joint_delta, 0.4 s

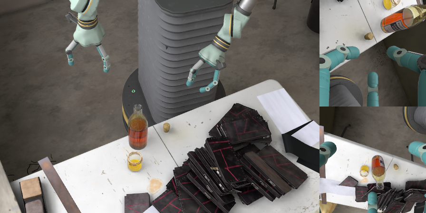R joints -16 126 14 99 -86 96 76, 407 -463 338, 0 0 -100, 0 100 0, 116, tips 0 -66 146, 57 33 147, -57 33 147. L joints 125 -5 -145 111 -13 -16 -31, 484 -123 189, 30 -61 -74, 21 -71 67, 47, tips 0 33 147, 27 -16 147, -27 -16 147. Torso joints 321. Camera 1498 -612 1491, -58 21 -79, 30 95 3

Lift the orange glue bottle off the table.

R499500501500500499501501i500500500m500500500 L326514531505613216477503t500501500i502499500m498499500
